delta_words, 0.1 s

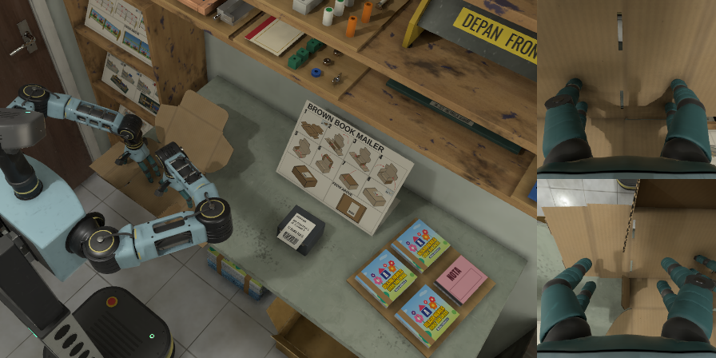R -234 1440 956, 5 100 7, -82 0 57, 90, tips 19 -53 131, 19 53 131, -19 53 132, -19 -54 131. L -403 1526 1121, 0 100 0, -80 0 60, 112, tips 19 66 131, 19 -66 131, -19 -66 131, -19 66 131. Base. Camera 1541, 3 82 58, 100 -4 0

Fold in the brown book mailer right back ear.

R right 10 down 37 away 22 cw 2 close 1t500501500i500500500m500500500r500501500 L left 1 down 8 tipaway 0 close 1t499499499i500501501m500501500r500498501 B500500500
